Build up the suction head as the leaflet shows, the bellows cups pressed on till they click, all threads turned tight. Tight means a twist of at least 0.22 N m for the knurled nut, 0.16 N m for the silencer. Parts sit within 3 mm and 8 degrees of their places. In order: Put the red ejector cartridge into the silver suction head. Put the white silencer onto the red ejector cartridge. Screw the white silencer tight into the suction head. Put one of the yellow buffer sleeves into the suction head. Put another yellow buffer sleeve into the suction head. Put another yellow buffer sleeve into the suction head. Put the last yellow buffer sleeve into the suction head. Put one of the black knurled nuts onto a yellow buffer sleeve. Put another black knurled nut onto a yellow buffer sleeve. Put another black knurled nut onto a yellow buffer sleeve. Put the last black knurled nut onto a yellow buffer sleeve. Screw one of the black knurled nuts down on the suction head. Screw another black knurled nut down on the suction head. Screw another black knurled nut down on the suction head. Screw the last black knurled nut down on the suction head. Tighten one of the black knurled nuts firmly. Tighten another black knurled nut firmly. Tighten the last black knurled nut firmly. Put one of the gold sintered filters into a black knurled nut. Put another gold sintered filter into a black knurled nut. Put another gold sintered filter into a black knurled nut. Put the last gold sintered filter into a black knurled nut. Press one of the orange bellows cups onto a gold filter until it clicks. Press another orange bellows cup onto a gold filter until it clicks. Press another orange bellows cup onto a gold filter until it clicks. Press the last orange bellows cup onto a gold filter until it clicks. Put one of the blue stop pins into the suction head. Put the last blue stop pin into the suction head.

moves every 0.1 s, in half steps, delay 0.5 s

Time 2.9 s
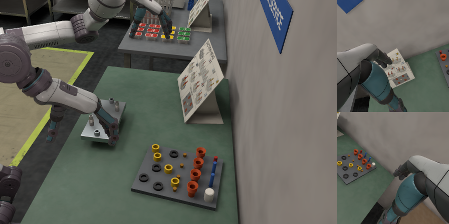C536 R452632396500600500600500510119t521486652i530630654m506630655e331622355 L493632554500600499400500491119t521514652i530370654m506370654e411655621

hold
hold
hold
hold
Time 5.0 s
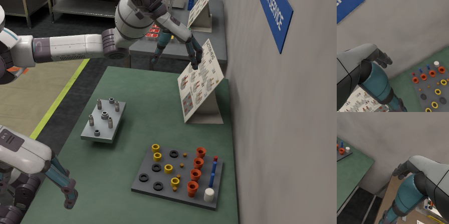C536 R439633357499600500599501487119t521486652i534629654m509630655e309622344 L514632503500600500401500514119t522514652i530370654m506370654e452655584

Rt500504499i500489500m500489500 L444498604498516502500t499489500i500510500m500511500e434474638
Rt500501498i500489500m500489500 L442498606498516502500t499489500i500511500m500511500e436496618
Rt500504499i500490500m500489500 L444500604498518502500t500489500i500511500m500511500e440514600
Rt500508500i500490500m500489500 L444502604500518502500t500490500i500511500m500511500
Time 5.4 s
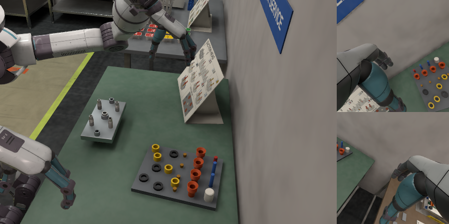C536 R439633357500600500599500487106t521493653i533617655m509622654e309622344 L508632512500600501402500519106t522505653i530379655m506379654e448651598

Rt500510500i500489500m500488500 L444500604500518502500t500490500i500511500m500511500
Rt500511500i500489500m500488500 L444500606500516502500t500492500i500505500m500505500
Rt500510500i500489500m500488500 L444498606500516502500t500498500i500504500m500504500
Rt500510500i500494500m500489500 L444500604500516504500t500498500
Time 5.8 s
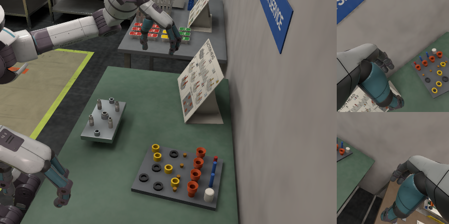C536 R439632357500600500599500487084t522502654i533604655m509608654e309623344 L497632532501600500404501529079t521492653i530392655m506392654e436646624

Rt500511500i500494500m500495500 L444504602500518504500t500500499i500503500e418518578
Rt500511500i500495500m500495500 L444508604500520502500t501493499i500506499m500503499
Rt500511500m500496500 L444512604500520502500t500498500i500501500m500501500
Rt500503500m500499500 L444516602500520502500i500499500
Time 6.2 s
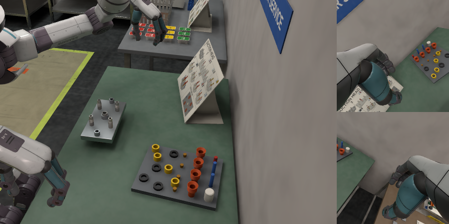C536 R439633357500600500599500487060t522512654i533591655m509594655e309623344 L486632553501600500409501541055t521480653i530405655m506405654e423651642

Rt500508499i500495499m500495499 L444526602500518502500
Rt500502500i500500499m500499500 L444530602500516502500m500499500e382508562
Rt500505500i500501500 L446536600500514502500e370500560
Rt500506499i500499500m500498500 L448540596500512502500
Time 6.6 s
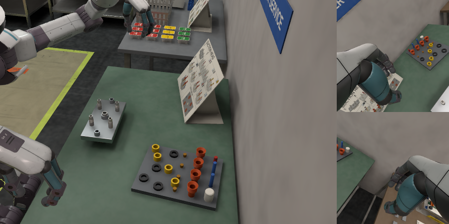C536 R439633357500600500599501487036t522527654i533582655m509583655e309623345 L474633576501600500415501553048t522476653i530409654m506407654e402656661

Rt500501500i500501500m500501500 L448550594500512502500
Rt500501500 L450552592500512500500
L452558590500514500500
L452560586500514500500
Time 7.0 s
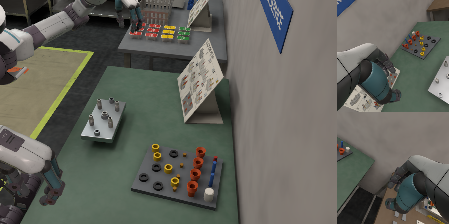C536 R439633357500600500599500487026t522533653i533578654m509580654e309623344 L464638593500600500422500562049t521477653i530407655m506407654e386659670

L454564584500512502500
L456564582500512502500
L460558576500512502500
L466550566500510500500
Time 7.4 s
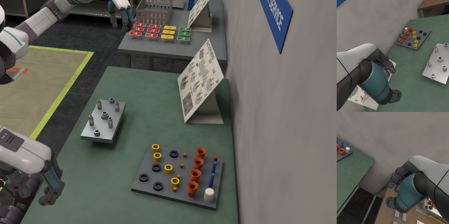C536 R439633357500600500599500487024t522536653i533580654m509580654e309623344 L453647612500600500427500569050t521477653i530407655m506406654e357656680

L474538548500508500500
L482526532
L492514516
hold
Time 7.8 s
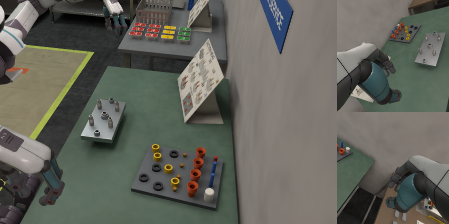C536 R439632357500600500599500487025t522536653i533581654m509581654e309623344 L444660629500600500434500575050t521477653i530407655m506406654e331649682

hold
hold
hold
L500500500500502500500
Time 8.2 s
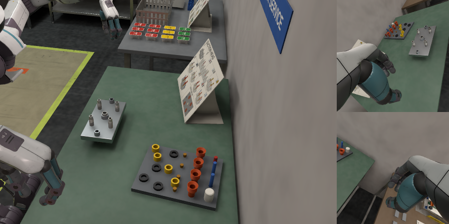C536 R439632357500600500599500487025t522536653i533581654m509581654e309623344 L438668640500600500439500579050t521477653i530407655m506406654e320646680

R498502496
R498504494502502500500
R496506490504502500500
R494506488504504498500e494514496
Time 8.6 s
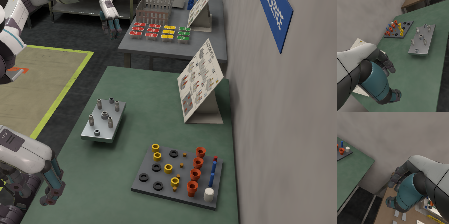C536 R439633357499600500599501487025t522536653i533581654m509581654e309622344 L438669641500600500438500579050t521477653i530407655m506406654e319646680

R494508486504504498500e492514496
R494510486506504498500e492514496
R494512484508504500500e492516496
R492514482508504500500e494524494 L500500500
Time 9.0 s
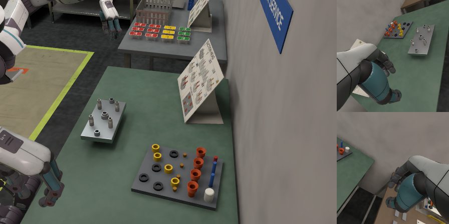C536 R438633357499600501599501487025t522536653i533581654m509581654e309623344 L438669641500600500439500579050t521477653i530407655m506406654e319646680

R492516480508506500500e494526494
R494518480508506498500e492526494
R494520480510506498500e492528494
R494522480510506498500e496534492
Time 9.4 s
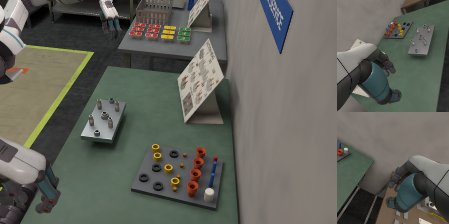C536 R437635354501600505599500484025t522536653i533581654m509581654e308626343 L438669641500600500439500579050t521477653i530407655m506406654e319646680

R496524482512506500500e498536492
R500526482512504500500e500538492
R502530484512504500500e504540492
R504530488512504498500e504542492
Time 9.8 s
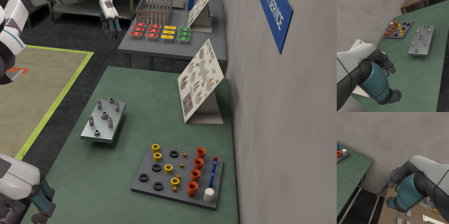C536 R436638350502599511598500480025t522536653i533581654m509581654e306631342 L438669641500600500439500579050t521477653i530407655m506406654e319646680

R506530490514504498500e502538494
R508530494514504500500e508540494
R512534496514504500500e512542494
R518534500514502500500e518544494
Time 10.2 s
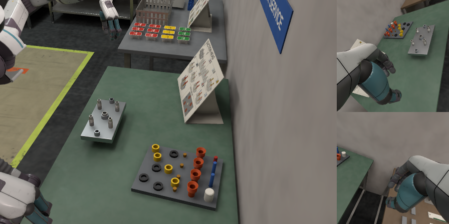C536 R435643347503598519597501477025t522536653i533581654m509581654e306639340 L438669641500600500439500579050t521477653i530407655m506406654e319646680

R522532504514502500500e524542494
R526534510514500500500e528544494
R528530516514500500500e530544496
R532530520514498500500e536540496 Le498498500
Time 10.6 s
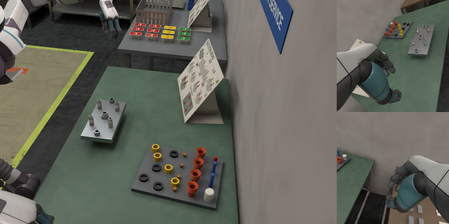C536 R437649346505596528597503474025t522536653i533581654m509581654e307647339 L438669641500600500439500579050t521477653i530407655m506406654e319646680

R536526524512498502500e540536498 Le500500500
R542524530512498502500e546532498
R544520536512496502500e550530500
R546518542510496502500e552528502
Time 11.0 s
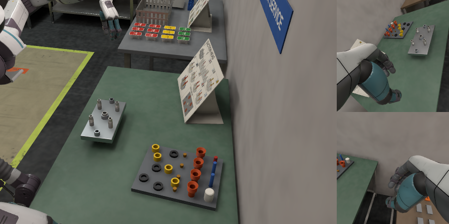C536 R442656348505592539596506474025t522536653i533581654m509581654e313658338 L438669641500600500439500579050t521477653i530407655m506406654e319646680

R548514546510494500500e556524504
R552510550508494500500e556516504 Le500500500
R554508552508494502500e560512506
R558508560506494502500e566510508
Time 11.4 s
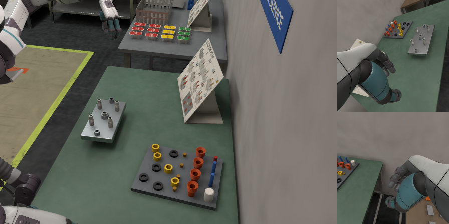C536 R449660353504589546597509476025t522536653i533581654m509581654e319664337 L438669641500600500439500579050t521477653i530407655m506406654e319646680

R564506566504492502500e574508512
R570508574502490502500e576500514
R578506580500490500500e582494518
R582506590498490500500e590494524
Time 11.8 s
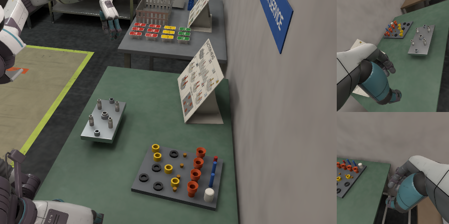C536 R460663364500585552597512481025t522536653i533581654m509581654e334669338 L438669641500600500439500579050t521477653i530407655m506406654e320647680

R586506598496490500500e592488528
R588508606494488498500e598484534
R586506610490488498500e596476538
R582502612488490496500e594472542
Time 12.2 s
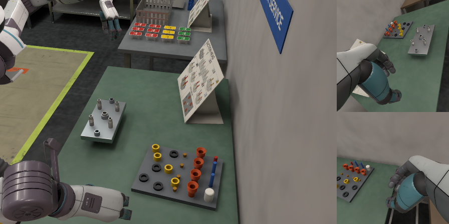C536 R471664376495584554598514487025t522536653i533581654m509581654e346670340 L438669641500600500439500579050t521477653i530407655m506406654e320646680

R574498610486490496500e588464544
R568496608486490496500e582462546
R562492604484490494500e576458548
R556492600484492494500e568456548
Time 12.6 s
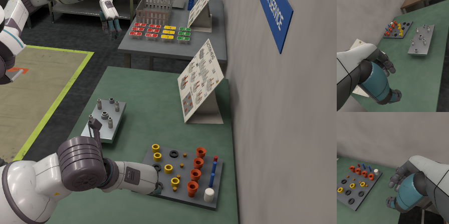C536 R489666396491586551599514495025t522536653i533581654m509581654e365668346 L438669641500600500439500579050t521477653i530407655m506406654e320646680

R552488594484492494500e564450550
R546488590482492494500e558450550 Le502506500
R542486586482492492500e552448548
R536488580482494492500e546454548
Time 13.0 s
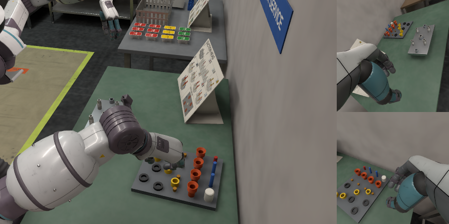C536 R503666418488590542599512501025t522536653i533581654m509581654e383661355 L438669641500600500439500579050t521477653i530407655m506406654e320646680

R532482574482494492500e538450546
R528486566484496494500e536454546
R526486560484496492500e532456544
R522488554484496492500e526460540
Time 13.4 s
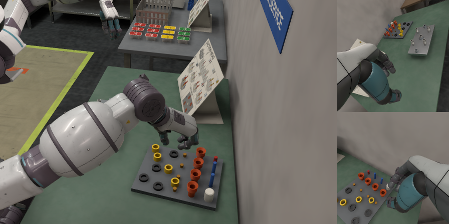C536 R514664437489595530599509506025t522536653i533581654m509581654e397651366 L438669641500600500439500579050t521477653i530407655m506406654e319646680

R518486550486496492500e522456538
R516486544488496494500e518458536
R514488536488498494500e516466532
R512488530490498494500e514472528
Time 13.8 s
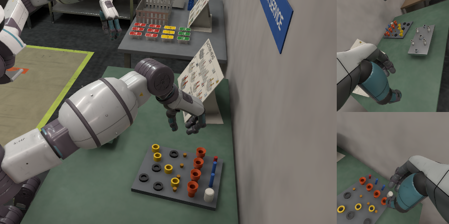C536 R520661451492598518599506509025t522536653i533581654m509581654e406641376 L438669641500600500439500579050t521477653i530407655m506406654e319646680

R510490526490498496500e508472524
R508492522492498496500
R506494518494498496500
R506494512496500498500
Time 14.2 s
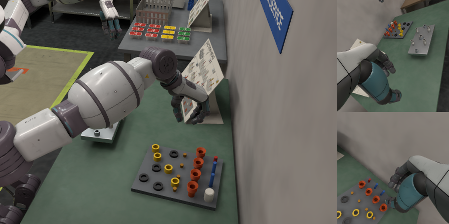C536 R524659460496600508599503512025t522536653i533581654m509581654e410633384 L438669641500600500439500579050t521477653i530407655m506406654e320647680

R504496506
hold
hold
hold
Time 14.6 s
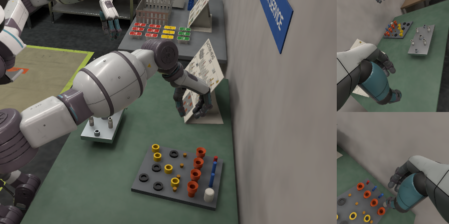C536 R526657465499600502599501513025t522536653i533581654m509581654e413627389 L438669641500600500439500579050t521477653i530407655m506406654e320647680

hold
hold
R500500502
hold
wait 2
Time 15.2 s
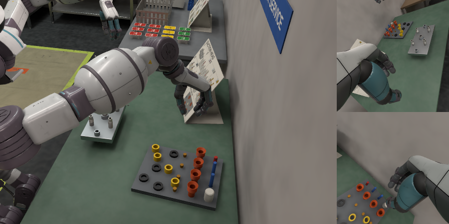C536 R527656466500600500599500513025t522536653i533581654m509581654e414626391 L438669641500600500439500579050t521477653i530407655m506406654e320647680

R506514506500496498500
R516530510500492498500e508508506
R528550518498488500500e518520516
R538562522500484500500e526530522
R546580530500480500500
R552588530500480500500
R554594534500478500500
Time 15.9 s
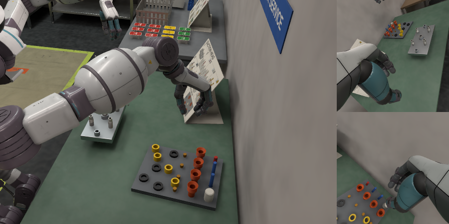C536 R527657467500600500599500514025t522536653i533581654m509581654e414627391 L438669641500600500439500579050t521477653i530407655m506406654e320647680

R554594534500478498500e536556542
R554594534500478498500e536556548
R554592534500478498500e536558554
R554594534500476498500e536566560
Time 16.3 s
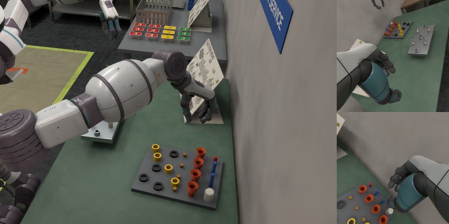C536 R534669471500600500597500524025t522536653i533581654m509581654e419633395 L438669641500600500439500579050t521477653i530407655m506406654e320647680

R554592534500476498500e532562566
R554592534500478498500e534560578
R550590532500480498500e530558582
R540582526500482498500e522552574
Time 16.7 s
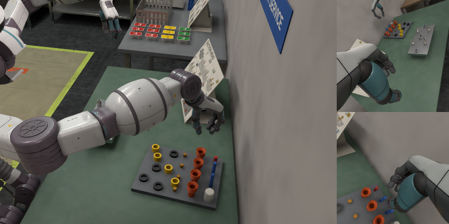C536 R545687478500600499592501539025t522536653i533581654m509581654e426644404 L438669641500600500439500579050t521477653i530407655m506406654e320646680

R528568518500488498500
R516550510500494498500
R506538504
R502522500
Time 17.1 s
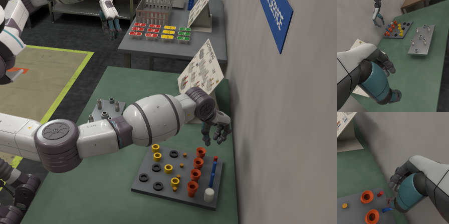C536 R556706485500600500585500553025t522536653i533581654m509581654e434657419 L438668641500600500439500579050t521477653i530407655m506406654e320647680

hold
hold
R500498500
hold
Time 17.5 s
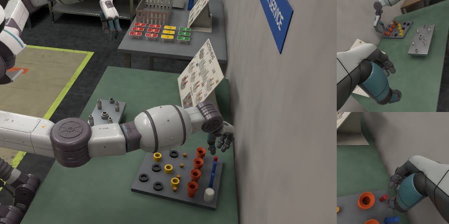C536 R562721489500600500579500561025t522536653i533581654m509581654e437666432 L438669641500600500439500579050t521477653i530407655m506406654e320647680

hold
R498510502
R498518502
R498528502
R500530502
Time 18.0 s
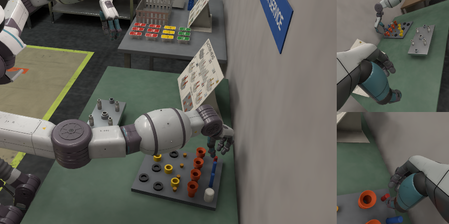C536 R562723489501600500579500561025t522536653i533581654m509581654e437667432 L438669641500600500439500579050t521477653i530407655m506406654e319647680

R500528502
R500520502500498500500
R500508500
hold
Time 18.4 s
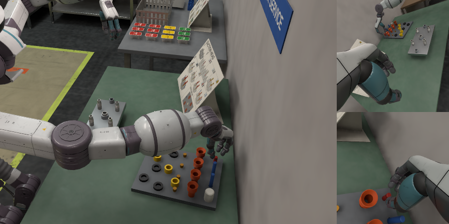C536 R562725489501600500579500561025t522536653i533581654m509581654e437668432 L438669641500600500439500579050t521477653i530407655m506406654e319647680

hold
hold
R500500498t500502500m500499500
R498500496t500505500i500497500m500495500
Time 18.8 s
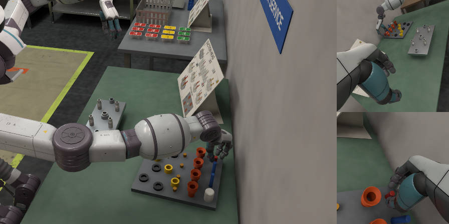C536 R562730490501600500579500562025t522536653i533581654m509581654e437671432 L438669641500600500439500579050t521477653i530407655m506406654e319647680

hold
Rt499504500i500496500m500495500
Rt499504500i500496500m500495500
Rt500504500m500495500
Rt500504500i500496500m500495500
Rt500504500i500496500m500495500
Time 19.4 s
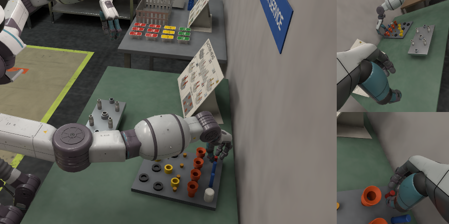C536 R562730489501600500579500562022t522537653i533580654m509580654e437671432 L438669641500600500439500579050t521477653i530407655m506406654e319647680

Rt500504500i500496500m500495500
Rt500501500i500501500m500499500
Rt500506498i500499499m500499498
Rt501511496i499496498m500497497
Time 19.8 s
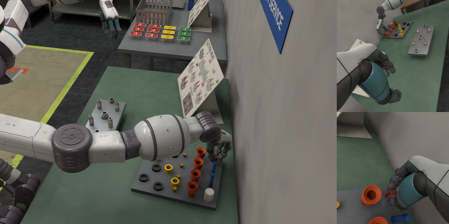C536 R561730489501600500579500562011t521543653i533575654m509573655e437671432 L438669641500600500439500579050t521477653i530407655m506406654e319647680

Rt501514495i499493498m500494497
R500498500t501512496
R500484500
R498466502i498492498
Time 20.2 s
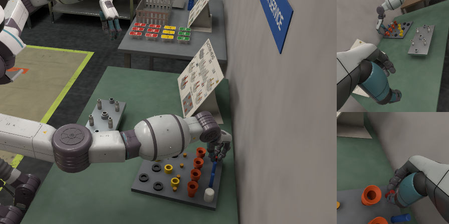C536 R561730489501600500579500562006t521544654i534573655m509569655e437671432 L438669641500600500439500579050t521477653i530407655m506406654e319647680

R492440510500502500500e498464486
R482426522500506500500e496452476
R464420542500510500500e494444466
R450424560500514500500e490446464
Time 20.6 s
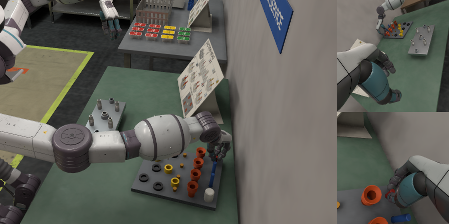C536 R561730489501600500579500562003t522548653i534573654m509569654e437671432 L438669641500600500439500579050t521477653i530407655m506406654e319647680

R442424570500514500500e492444472
R442426570502516502500e492444482
R438430570502516502500e494442490
R436432568500516502500e492442494
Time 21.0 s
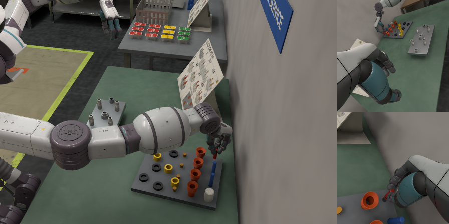C536 R560720491501600500580500560003t522547653i533573655m509568654e437665429 L438669641500600500439500579050t521477653i530407655m506406654e320647680

R428436566500514500500e492440494
R420446564500514500500
R412450560500516500500
R404466556500516502500e488454492
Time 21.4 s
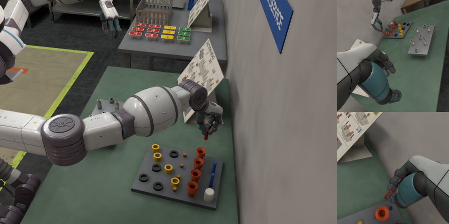C536 R549705504501600500585500552003t522547653i533573655m509568654e435654423 L438669641500600500439500579050t521477653i530407655m506406654e320647680

R398478550500518502500e488456492
R394486542500518502500e486456490
R390504534500518502500e488470488
R390506530500516502500e490476490
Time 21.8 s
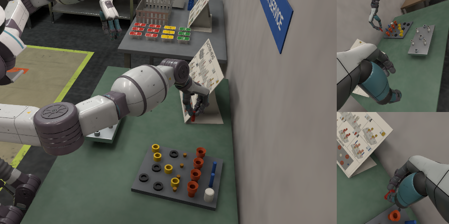C536 R535692517501600500591499542003t522547653i533573655m509568654e433642421 L438668641500600500439500579050t521477653i530407655m506406654e320647680

R388512526500516502500e492480494
R386516524500516502500e492478496
R386518524500516502500e496480506
R386516524498516502500e498478512
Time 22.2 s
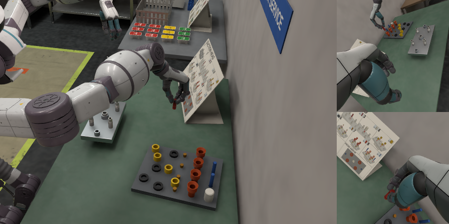C536 R514687527501600500595499531003t522547653i533573655m509568654e430633419 L438669641500600500439500579050t521477653i530407655m506406654e319647680

R386518524498514502500e500478520
R386518524498514502500e502478526
R388518524498514502500e506484532
R390516524500516504500e508486542
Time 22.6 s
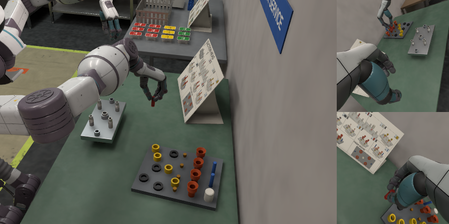C536 R492689533501600501598499519003t522547653i533573655m509568654e428629417 L438669641500600500439500579050t521477653i530407655m506406654e320647680

R400516522500514504500e508486544
R414516520498512502500e508486544
R438520514498508502500e508494538
R458524510498506502500
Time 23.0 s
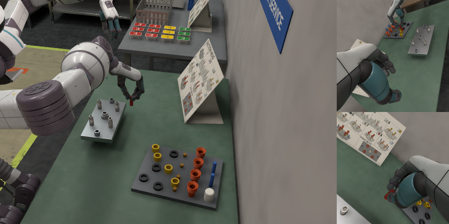C536 R466693538502600500600498508003t522547653i533573655m509568654e428623421 L438669641500600500439500579050t521477653i530407655m506406654e320647680

R478530506
R486538504
R496538502
R498532500
